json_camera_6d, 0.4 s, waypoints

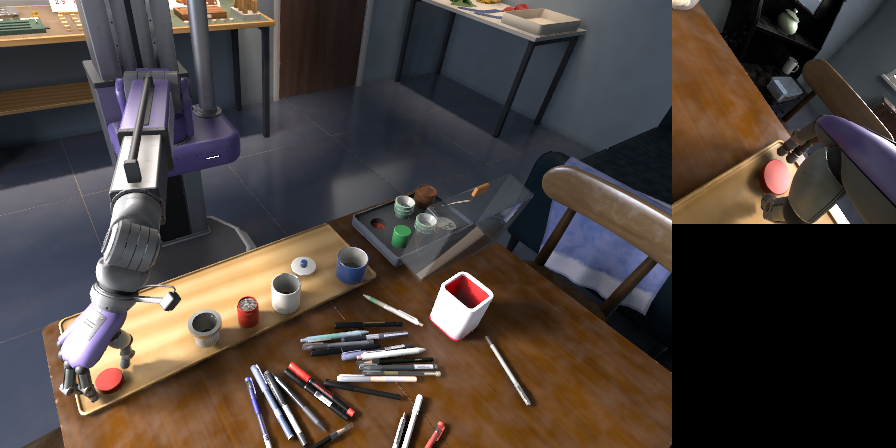R -373 249 670, -10 76 64, -51 51 -69, 48, tips 15 16 122, 23 79 123, 6 79 123, -8 31 78, -18 32 70. Base. Camera 682, 10 -76 -64
{"arm": {"position": [-0.373, 0.249, 0.670], "rotation": [0.852, 0.401, -0.337, -0.513, 0.514, -0.687], "gripper": 0.048, "thumb": [0.015, 0.016, 0.122], "index": [0.023, 0.079, 0.123], "middle": [0.006, 0.079, 0.123], "ring": [-0.008, 0.031, 0.078], "little": [-0.018, 0.032, 0.070]}, "base": [0.000, 0.000, 0.000]}

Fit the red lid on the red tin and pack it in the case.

{"arm": {"position": [-0.374, 0.253, 0.673], "rotation": [0.853, 0.400, -0.336, -0.512, 0.515, -0.687], "gripper": 0.032, "thumb": [0.015, 0.025, 0.122], "index": [0.023, 0.072, 0.123], "middle": [0.006, 0.071, 0.123], "ring": [-0.009, 0.031, 0.077], "little": [-0.018, 0.032, 0.071]}, "base": [0.000, 0.000, 0.000]}
